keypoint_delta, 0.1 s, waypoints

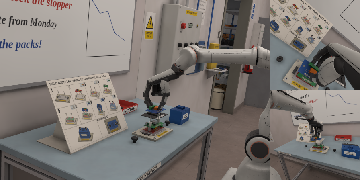R 137 364 1413, 0 100 -1, -86 1 50, 34, tips 21 43 177, 32 97 177, 5 97 177, -14 57 94, -31 55 84. Base. Camera 513, 2 21 98, 99 -10 0

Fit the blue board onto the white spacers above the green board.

R503512519486500511511499496t500514497i499494499m500494498r500500500l501500500 B500500500
